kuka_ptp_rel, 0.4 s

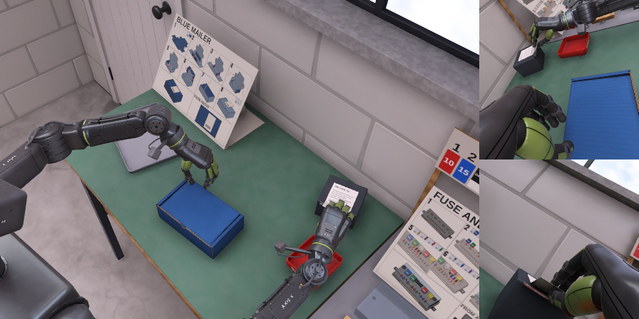R joints 38 29 -15 53 -40 18 72, 734 -354 943, 83 15 -54, 53 10 84, 0, tips 15 39 124, 21 52 125, 4 53 125, -13 51 122, -27 52 109. L joints 74 20 -68 74 87 -66 -13, 554 -10 978, -12 -8 -99, -46 89 -2, 27, tips 15 -24 124, 21 -66 125, 4 -66 125, -13 -65 122, -28 -69 109. Torso joints 435. Base. Camera 18 -572 2012, 50 39 -77, 61 -79 0

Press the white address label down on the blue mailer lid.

R: PTP_REL {A1 3.54, A2 6.28, A3 -9.40, A4 5.99, A5 0.68, A6 -6.67, A7 9.53}
R: SET_thumb({thumb_x 2.0, thumb_y 12.9, thumb_z -7.5})
R: SET_index({index_x -1.3, index_y -9.9, index_z -4.0})
R: SET_middle({middle_x -0.2, middle_y -6.0, middle_z -2.6})
R: SET_ring({ring_x 0.1, ring_y -1.8, ring_z -1.2})
L: PTP_REL {A1 -0.02, A2 -0.08, A3 0.03, A4 -0.03, A5 -0.11, A6 0.01, A7 0.03}
L: GRIP(13.0)
L: SET_thumb({thumb_x 0.5, thumb_y -5.7, thumb_z 0.1})
L: SET_index({index_x 0.0, index_y 6.1, index_z 0.1})
L: SET_middle({middle_x 0.0, middle_y 6.1, middle_z 0.1})
L: SET_ring({ring_x 0.0, ring_y 7.3, ring_z 0.1})
L: SET_little({little_x 0.0, little_y 7.3, little_z 0.0})
